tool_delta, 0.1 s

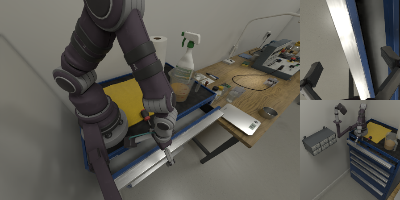R 31 360 117, -1 100 0, -52 0 85, 92. Camera 511, 0 72 70, 100 0 0

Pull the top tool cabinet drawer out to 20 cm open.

R501500555500500500500
